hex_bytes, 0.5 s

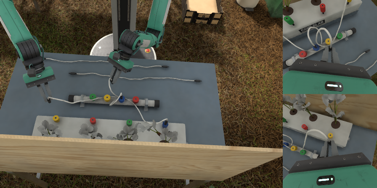R -326 924 457, 25 78 -58, -89 -5 -45, 11. L -67 983 593, -35 78 -52, -78 5 62, 10. Base. Camera 1122, 6 88 47, 100 -7 0

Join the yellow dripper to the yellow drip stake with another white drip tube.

7D480B96980891A900FF57D982097480F8F8721FFF800800800
